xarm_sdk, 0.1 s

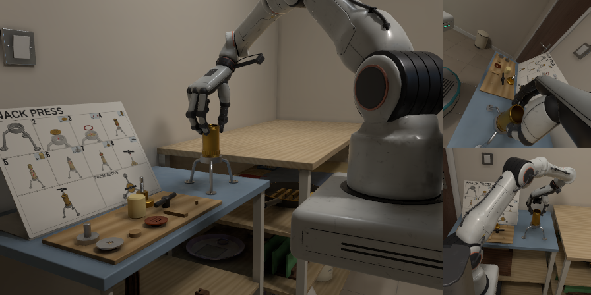R 596 -307 186, -1 0 -100, 33 94 0, 44, tips 21 34 176, 34 98 178, 9 101 178, -14 57 91, -30 56 83. Base. Camera 14 710 324, 47 -87 -17, -88 -47 0
arm.set_servo_cartesian([596.4, -306.8, 186.3, -179.9, -0.8, 160.8])
arm.set_gripper_position(277)
arm.move_thumb(21.4, 33.7, 176.3)
arm.move_index(33.8, 98.2, 177.7)
arm.move_middle(8.8, 100.6, 177.9)
arm.move_ring(-14.3, 57.2, 91.4)
arm.move_little(-30.0, 55.8, 82.5)
base.move(0.0, 0.0, 0.0)

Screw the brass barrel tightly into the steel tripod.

arm.set_servo_cartesian([597.3, -306.9, 188.2, -179.8, 0.2, 137.8])
arm.set_gripper_position(184)
arm.move_thumb(21.9, 44.6, 174.0)
arm.move_index(33.0, 93.1, 176.7)
arm.move_middle(8.7, 94.0, 176.0)
arm.move_ring(-14.3, 57.2, 87.4)
arm.move_little(-29.0, 56.8, 78.5)
base.move(0.1, -0.1, 0.0)
